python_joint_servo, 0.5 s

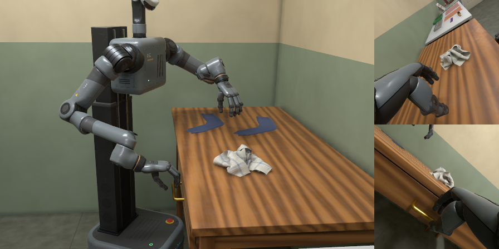R joints -38 24 18 116 89 -45 -67, 366 -376 743, 39 20 -90, 81 39 44, 27, tips 17 25 124, 25 68 125, 6 68 125, -15 68 121. L joints 42 47 -54 131 35 -76 46, 482 3 954, 3 -1 -100, -82 58 -3, 66, tips 17 -6 124, 27 -88 125, 6 -88 125, -16 -89 121. Torso joints 648. Base. Camera 892 -1576 1376, -34 90 -29, 93 36 1
right.servo_j([-0.663, 0.419, 0.312, 2.027, 1.557, -0.785, -1.176])
right.gripper.move(0.027)
right.move_thumb(0.017, 0.025, 0.124)
right.move_index(0.025, 0.068, 0.125)
right.move_middle(0.006, 0.068, 0.125)
right.move_ring(-0.015, 0.068, 0.121)
left.servo_j([0.725, 0.813, -0.943, 2.294, 0.617, -1.327, 0.807])
left.gripper.move(0.066)
left.move_thumb(0.017, -0.006, 0.124)
left.move_index(0.027, -0.088, 0.125)
left.move_middle(0.006, -0.088, 0.125)
left.move_ring(-0.016, -0.089, 0.121)
torso.move(0.648)
base.move(0.000, 0.000, 0.000)

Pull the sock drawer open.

right.servo_j([-0.581, 0.393, 0.259, 1.897, 1.554, -0.762, -1.260])
right.gripper.move(0.026)
right.move_index(0.025, 0.068, 0.124)
left.servo_j([0.725, 0.813, -0.943, 2.289, 0.620, -1.325, 0.805])
left.gripper.move(0.067)
left.move_thumb(0.017, -0.005, 0.124)
left.move_index(0.027, -0.089, 0.125)
left.move_middle(0.006, -0.089, 0.125)
base.move(0.000, 0.000, -0.001)
